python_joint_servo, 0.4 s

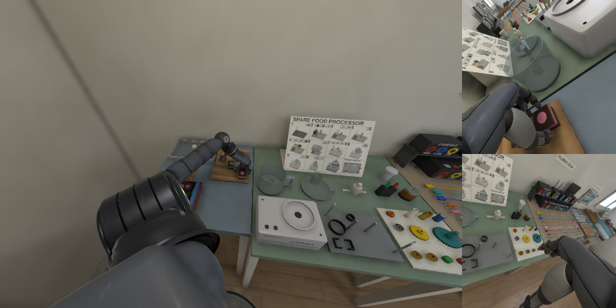R joints 82 41 -59 113 -121 100 -120, 542 -155 352, 0 0 -100, 100 0 0, 96, tips 15 -12 123, 21 106 124, 4 106 125, -13 107 122, -28 104 102. L joints 3 49 10 82 77 -74 -58, 469 477 46, 0 0 -100, -74 67 0, 28, tips 15 -17 124, 15 -76 126, 6 -44 74, -10 -40 66, -22 -39 59. Torso joints 759. Base. Head 54 41. Camera 99 68 659, 44 61 -66, 81 -59 0
right.servo_j([1.426, 0.714, -1.037, 1.974, -2.116, 1.743, -2.089])
right.gripper.move(0.096)
right.move_thumb(0.015, -0.012, 0.123)
right.move_index(0.021, 0.106, 0.124)
right.move_middle(0.004, 0.106, 0.125)
right.move_ring(-0.013, 0.107, 0.122)
right.move_little(-0.028, 0.104, 0.102)
left.servo_j([0.060, 0.848, 0.175, 1.428, 1.352, -1.297, -1.010])
left.gripper.move(0.028)
left.move_thumb(0.015, -0.017, 0.124)
left.move_index(0.015, -0.076, 0.126)
left.move_middle(0.006, -0.044, 0.074)
left.move_ring(-0.010, -0.040, 0.066)
left.move_little(-0.022, -0.039, 0.059)
torso.move(0.759)
base.move(0.000, 0.000, 0.000)
head.move(0.946, 0.722)

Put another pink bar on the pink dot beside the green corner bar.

left.servo_j([0.060, 0.842, 0.171, 1.418, 1.349, -1.289, -1.021])
left.gripper.move(0.021)
left.move_thumb(0.015, -0.022, 0.124)
left.move_index(0.015, -0.070, 0.126)
left.move_middle(0.006, -0.044, 0.075)
head.move(0.945, 0.722)
